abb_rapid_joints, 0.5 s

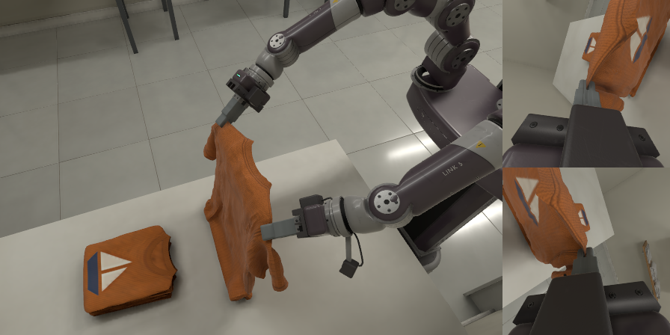R joints 6 35 23 63 -97 -23 15, 731 -167 1163, 79 31 -52, 59 -17 79, 2. L joints 2 43 4 78 -88 -20 7, 729 136 1162, 79 -31 -53, -59 -17 -79, 3. Torso joints 784. Base. Camera 847 363 1732, -19 -55 -82, -94 33 0
T_ROB_R: MoveAbsJ [5.6,34.6,23.3,63.4,-97.4,-23.1,14.8], vmax, fine, tool0;
T_ROB_R: g_MoveTo 2.4;
T_ROB_L: MoveAbsJ [2.0,42.9,3.6,78.2,-88.0,-20.0,7.0], vmax, fine, tool0;
T_ROB_L: g_MoveTo 2.6;
Set_torso [784.3];
Set_base [0.0,0.0,0.0];

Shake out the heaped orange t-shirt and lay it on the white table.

T_ROB_R: MoveAbsJ [6.2,21.2,43.5,67.0,-79.2,-23.5,-6.4], vmax, fine, tool0;
T_ROB_R: g_MoveTo 0.0;
T_ROB_L: MoveAbsJ [2.0,37.1,8.8,93.7,-55.9,-23.5,-28.1], vmax, fine, tool0;
T_ROB_L: g_MoveTo 1.8;
Set_base [0.1,0.0,0.0];
